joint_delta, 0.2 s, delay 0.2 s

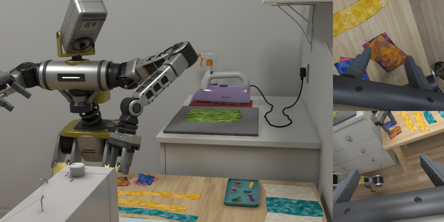R joints 69 33 -40 96 -71 87 -25, 442 -47 1011, -10 79 -60, 99 0 -15, 110. L joints -48 121 25 114 -84 39 9, 435 292 786, 27 -17 -95, -55 -83 0, 61. Torso joints 286. Camera 1772 740 1295, -95 -20 -22, -20 98 -2

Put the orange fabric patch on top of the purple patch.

L654420500539558647451549
